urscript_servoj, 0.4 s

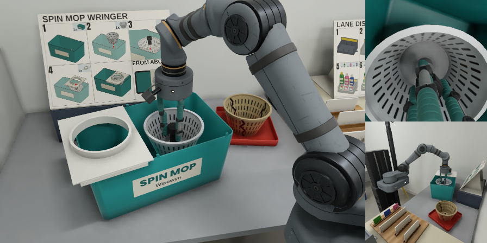R joints -70 39 41 78 -20 73 23, 489 370 148, 0 0 -100, -21 -98 0, 38. Torso joints 671. Camera -190 466 691, 79 -14 -59, -16 -99 2
servoj([-1.2202, 0.6824, 0.7132, 1.3532, -0.3560, 1.2682, 0.3984])
rq_move(179)
set_torso([0.671])

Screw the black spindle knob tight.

servoj([-1.3535, 0.8469, 0.7676, 1.2531, -0.3733, 1.3254, 1.2961])
rq_move(199)
set_torso([0.673])
